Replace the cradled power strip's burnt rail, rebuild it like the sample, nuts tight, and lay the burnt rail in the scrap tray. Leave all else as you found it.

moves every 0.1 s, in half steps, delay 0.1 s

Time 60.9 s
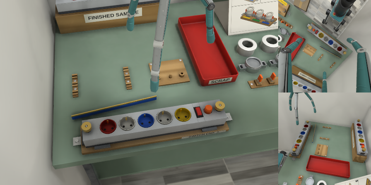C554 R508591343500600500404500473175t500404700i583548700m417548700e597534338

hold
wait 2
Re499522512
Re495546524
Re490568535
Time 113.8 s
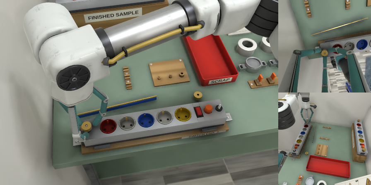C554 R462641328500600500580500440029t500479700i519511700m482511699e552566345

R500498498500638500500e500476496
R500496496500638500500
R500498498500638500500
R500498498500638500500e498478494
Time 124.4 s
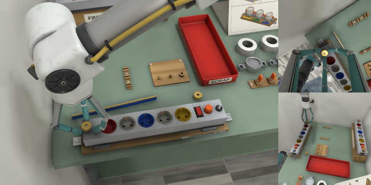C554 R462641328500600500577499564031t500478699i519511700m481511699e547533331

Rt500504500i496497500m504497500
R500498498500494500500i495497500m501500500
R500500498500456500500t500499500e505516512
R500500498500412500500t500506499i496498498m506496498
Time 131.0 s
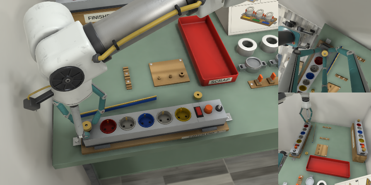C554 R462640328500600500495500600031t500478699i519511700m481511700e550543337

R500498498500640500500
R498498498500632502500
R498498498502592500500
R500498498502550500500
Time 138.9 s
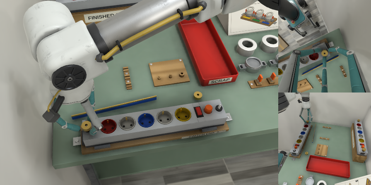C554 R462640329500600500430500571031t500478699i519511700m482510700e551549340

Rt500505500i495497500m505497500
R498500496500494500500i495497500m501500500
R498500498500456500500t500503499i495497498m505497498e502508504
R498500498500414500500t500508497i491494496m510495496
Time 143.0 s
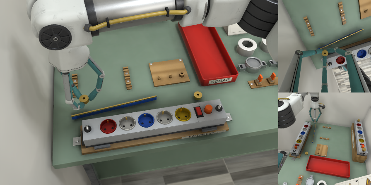C554 R458641350500600499563499422018t500486699i514508699m487507699e550568345

R486584567502602500500e478546497
R491570549502574500500t500511497i484491494m514492495e482538497
R495554526t500510497i486492494m512493495
R497532510i486492495
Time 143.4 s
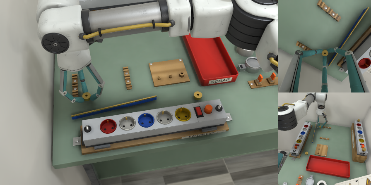C554 R456653360501600499521499402018t500486699i514508699m487507699e547573344

R498514498502504500500
hold
hold
Rt500509497i487492495m511494496
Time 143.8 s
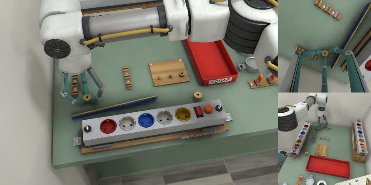C554 R456656360500600500517500401018t500486699i514508699m487507699e546575344

hold
R500500498t500507498i490494497m509495497
Rt500502499i497498499m503498499
R500500498500498500500t500499500i501500500m499500500
Rt500499500i501501500m499501500
R498498498500500500500t500499500i501501500m499501500
Rt500498500i502501500m498501500
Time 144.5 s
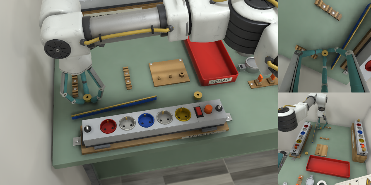C554 R456656360500600500518500402022t500484699i516509700m485508699e546575344

R498494498t500495500i504502500m495503500
R500482498i504503500
R500466498i502501500m497502500
R500450496
R502442496500504500500
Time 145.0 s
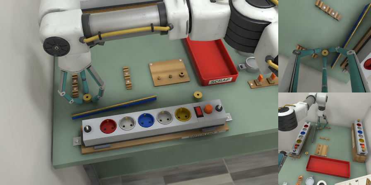C554 R456653361500600500517500402032t500479699i520511700m481511700e546574344

R512448491500526500500i499500500e514470501
R527458487500552500500e530470506
R547466477500584500500e551470513
R561468473500608500500e561464515
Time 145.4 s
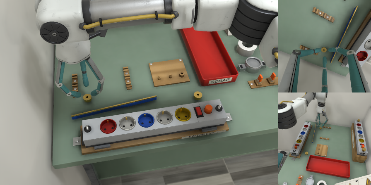C554 R459644359500600500499500400031t500479699i519511700m481511700e551568345

R568470468500622500500
R570472468500628500500
R570474466500632500500e571462508
R570476468498632500500e564460505
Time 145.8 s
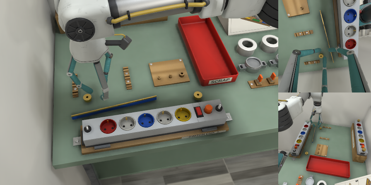C554 R469640355500600501442500418031t500479699i519511700m481511700e561563347

R570476466498632500500
R568476466498632500500
R570478466498632500500e564460495
R570478466498632498500e562456491
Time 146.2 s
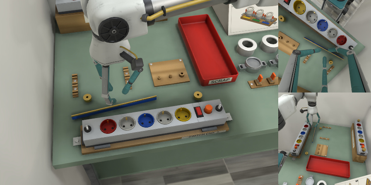C554 R481636350499600501402500482031t500479699i519511700m481511700e573556348

R570478466498632500500e566456490
R570480468500630498500e565456485
R568482468500630500500e567458482
R568488466500628500500e559462481
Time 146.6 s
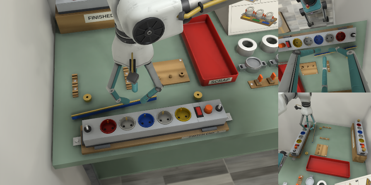C554 R494632344500600501423499563031t500479699i519511700m481511700e587546345

R559492471498614500500e557470483
R549496477498592500500e543474484
R529498484498558500500e530486490
R513500489500530498500e512498497
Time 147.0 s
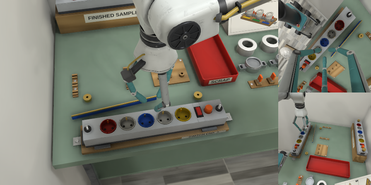C554 R504631340499600500470500596031t500479699i519511700m481511700e594541342

Re504500500
R498498498
hold
hold
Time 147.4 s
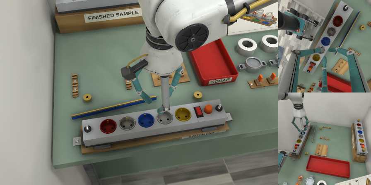C554 R506632339500600500483500599031t500479699i519511700m481511700e595540342

hold
R498504498t500496500i503501500m498501500
R498510498t500491500i507504500m493504500
R500516498t500486500i512507500m488507500
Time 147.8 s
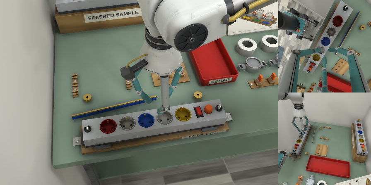C554 R505632339500600500483500599038t500474699i522513700m478513700e595540342

R500518498t500484500i514508500m486508500
R500518498t500483500i515509500m485509500
R498518498t500483500i515509500m485509500
R498518498t500484500i515509500m485509500
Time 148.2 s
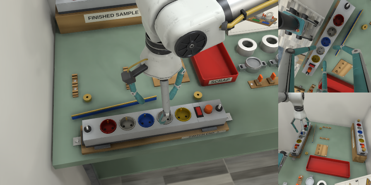C554 R506636339500600500483500599081t500452699i540523700m460523700e594542343

R498518498
R500518496t500495500
R500520496
R500528498
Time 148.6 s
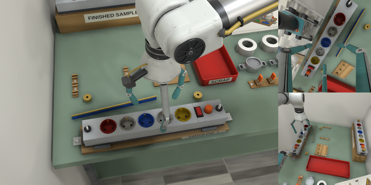C554 R506639339500600500483500599103t500442699i550529700m450529700e594544344

R498538498
R498538498
R498530498
R500516498
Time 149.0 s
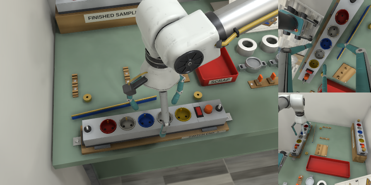C554 R506645339500600500483500599103t500442699i550529700m450529700e593547345

hold
hold
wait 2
Rt500506500i496497500m505497500
R498496498t500512500i491494500m509494500
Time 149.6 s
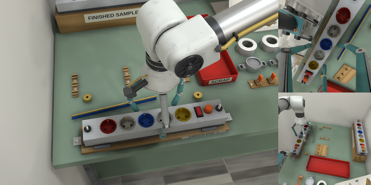C554 R506646339500600500483500599103t500442699i550529700m450529700e593548345

R498498498t500512500i490494500m510494500
Rt500511500i490494500m510494500
Rt500499500i496498500m504498500
R498494498t500499500i495498500m504497500
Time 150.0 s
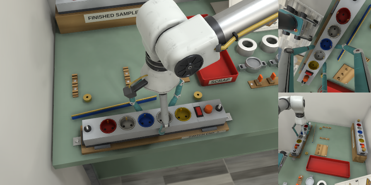C554 R506646339500600500483500599078t500454699i539522700m461523700e593548345

R498484498t500506499i494496499m505496499
R498470496t500516498i484490497m516490497
R500454496t500523496i476486494m524486494e511476489
R500442498t500523496i477485494m524484494e511472487
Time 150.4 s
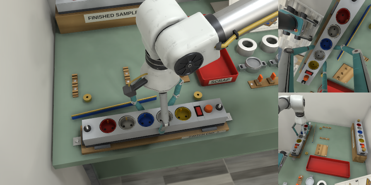C554 R506645339500600500483500599071t500455699i534521699m465521699e593547345

R500434498t500527496i482483495m518483495e513468485
R496432502t500520497i497486498m505485498e509474487
R489442521t500515499i504488500m498488500e504482492
R482456547t500512499i507491500m494491500e492494498
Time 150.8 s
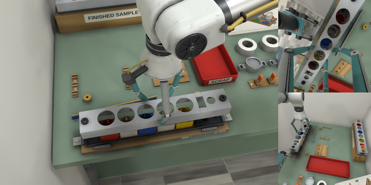C554 R506634339500600500483500599060t500455699i524520698m475520698e595542342

R470476582t500511499i507494500m493493500e478510507
R463492604t500510500i507497501m493496501e469524514
R458504618t500509500i507497501m493497501e455530516
R459506624t500512499i504494500m496494500e449534517
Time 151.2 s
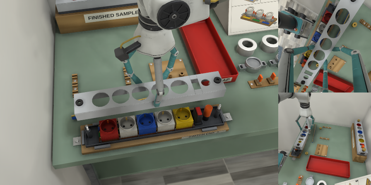C554 R502629351500600500483500599064t500454699i528520698m472520698e591542343

R457504624t500514498i500490499m499490499e443536515
R459506624t500516498i499489499m501489499e435536513
R457506626t500515498e426536510
R459506626i500490499m500490499
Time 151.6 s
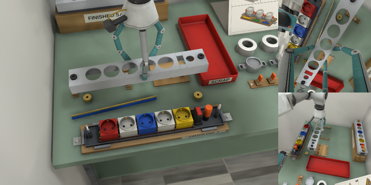C554 R494631373500600499483501599065t500454700i529520699m470520699e581548346

R457506626t500514498i501491499m499491499
R458510622
R464532606
R472554584e405566491
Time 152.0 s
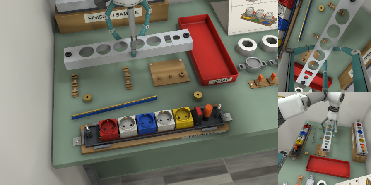C554 R486633397501600499483501599065t500454700i529520699m471520699e561558346

R483566551t500516497i500489499m500489499e435554491
R491564524i499489499
R496558506t500516498
R500554500t500517498i499488499m501488499
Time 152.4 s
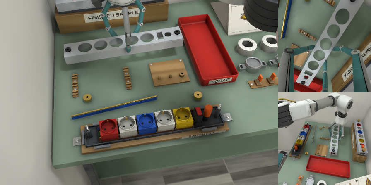C554 R483643406500600499483501599065t500454699i529520699m471520699e553564345

R500544498t500518498i498488499m502488499
R500532496
hold
R500506496t500517498i499489499m501489499
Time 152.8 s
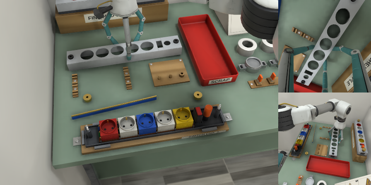C554 R484651407500600500483500599065t500454699i529519699m471519699e554569346

Ri500490499
Rt500516498i501490499m500490499
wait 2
Rt500508499i500495500m500495499
R500498496t500501500i499500500m500500501
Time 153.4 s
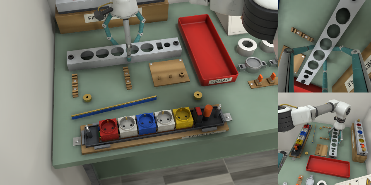C554 R484652407500600500483500599066t500453699i529520698m470520699e554569346

R500500496t500499500i501500500m499500500
Rt500499500i502501500m498501500
Rt500498500i503500500m497501500
R500496496t500498500i503501500m497501500
Rt500492500i514506501m488505500
R500490496i514506501m487506500
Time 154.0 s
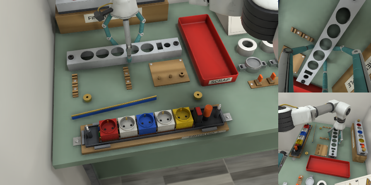C554 R484652407500600500483500599071t500450699i531521698m468521699e554569346

R500482498t500496500i511504501m490504500
R500470498t500502500
R500460498t500504500
R498456492500498500500m499500500
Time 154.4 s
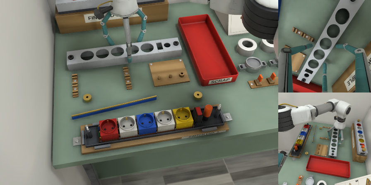C554 R484649407500600500483500599093t500445699i545527700m456526699e554568346

R497458472500494500500
R493462446500486500500e528466503
R489466414500478500500e544458504
R486466391500472500500e548458503
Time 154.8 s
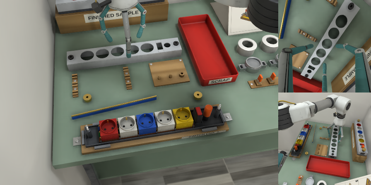C554 R483643403500600500480500598092t500447699i545527700m455526699e556564346

R485468377500468500500e546460502
R485470373500468500500e538466500
R483472373498468500500e528468497
R483474371498468500500e520470495
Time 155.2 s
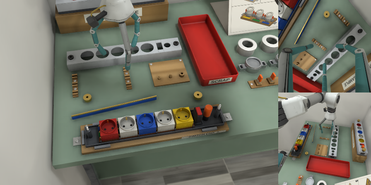C554 R481638384500600501463499593092t500447699i545527700m455526699e565556347

R483474371498466500500e512472493
R485474371498466498500e506472492
R483476371498466498500
R483478373498466500500
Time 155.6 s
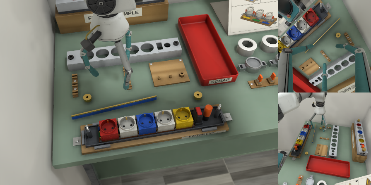C554 R478634363500600501446499584092t500447699i545527700m455526699e568550345

R483482373498466500500
R483484375498468500500
R486490389500472500500e481486491
R489494410500478500500e481486491
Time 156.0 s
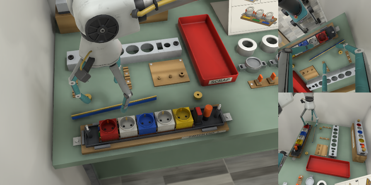C554 R475631341500600500430500572092t500447699i545527700m455526699e567547344

R493498444500486500500
hold
hold
hold
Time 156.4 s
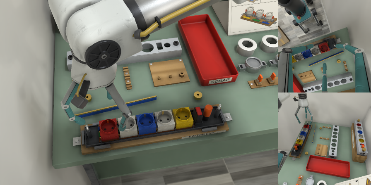C554 R474630330500600501423499564092t500447699i545527700m455526699e564544342

R500506496t500503500i498498500m502498500
R500514496t500509500i493495500m507496500
R500522498t500512500i490494500m511494500
R498524498t500511500i490494500m510494500
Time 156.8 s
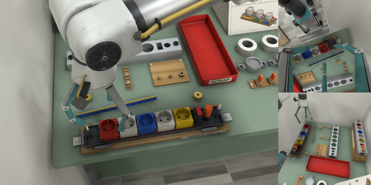C554 R474632330500600500423500564081t500454699i541523700m459523699e564545343

R498522498t500505499i493496499m507496499
R500526498t500501500i499499500m501499500
R500544498t500503500i496498500m504498500
R500564498t500511499i487492498m513493498
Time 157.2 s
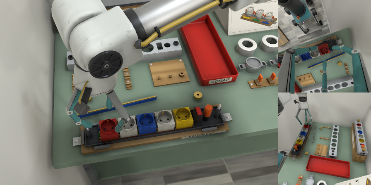C554 R474636330500600500423500564064t500461699i533519699m467519699e564548344

R498560498t500502500i497498500m503499500
R498544498t500497501i504502501m496502501
Ri508505501e496510502
hold
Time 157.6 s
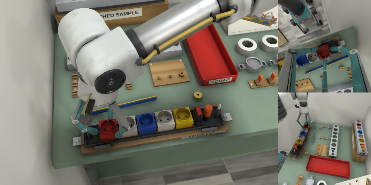C554 R474645330500600500423500564055t500465699i529516699m472517699e563552345

Ri501501500
hold
hold
R500498498500498500500t500506500i495497500m505497500
Rt500512500i490494500m510494500
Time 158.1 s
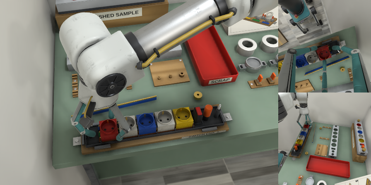C554 R474646330500600500423500564061t500463700i532519700m468518700e562552345

Rt500504499i496498499m504498499
Rt500508498i490494497m511494497
R498486498t500513496i485491495m518489494
R498470498t500516496i482490495m520487494
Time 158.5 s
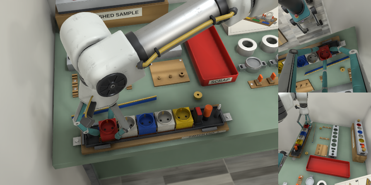C554 R474646330500600500423500563046t500470699i523513698m474516699e563552345

R498442498i485492496m520486494
R498426500
R497432520m519485494e510472491
R496454546500502498500
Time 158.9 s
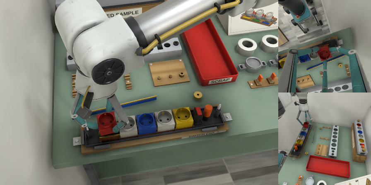C554 R474636331500600500423499563043t500471699i522512698m475516699e564548344

R496478578
R493496602
R494514616m518484494e501534512
R493530623e495542512
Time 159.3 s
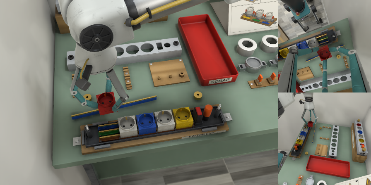C554 R473634344500600500423500564043t500471699i521512698m475516699e564549344

R493554623e485548511
R494570618
R494572604
R496562582
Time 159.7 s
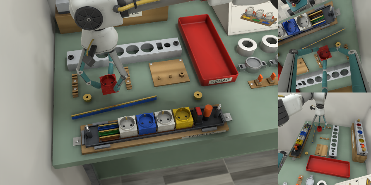C554 R472643365501600499423501564043t500471699i521512698m474516699e562556346

R497548552i486494496m518483494
R499534524
R498520506
R498508498
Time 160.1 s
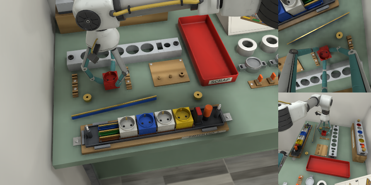C554 R472651374500600500423501564043t500471699i520513698m473515699e559564347

hold
hold
R500500496500502500500
hold
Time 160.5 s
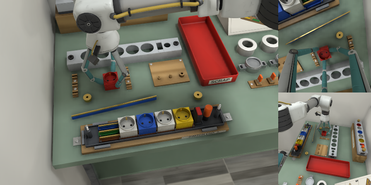C554 R472652374500600500423500564043t500471699i520513698m473515699e559565347

Ri488493496
hold
R498498498500498500500t500507498i494496498m510492497
Rt500501500i500500501m500500501
Rt500499500i501501500m499500500
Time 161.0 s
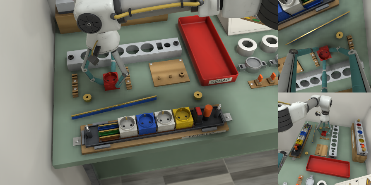C554 R472652374500600500423500564044t500470699i520513698m473515699e559565347

R500500498t500499500i501501500m499501500
R500498498500502500500t500498500i502501500m499501500
Rt500498500i502501500m498501500
R500488498t500494500i508504501m496502500
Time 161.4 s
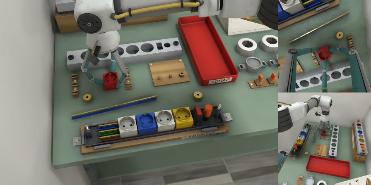C554 R472652374500600500423500564049t500468699i522514698m471516700e559565347

R498474498t500496500i509504501m497502500
R498464498
R500460498i504502501e498482496
R503460484e504474496
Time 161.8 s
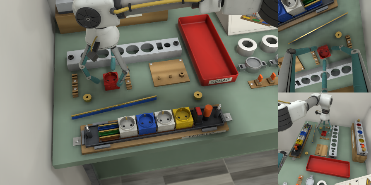C554 R472648374500600500424500565060t500463699i531518699m468518700e560563347

R510464463500504500500t500499501
R521462435500508500500
R529458408500510500500
R536458392500512500500e552456497
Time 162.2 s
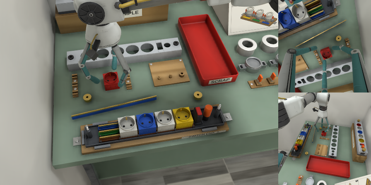C554 R475641365500600500426499567062t500462700i532519700m468518700e565556347

R538466384500514500500e544460496
R540480382498514498500e542460494
R540492380498514498500
R536500390498514498500
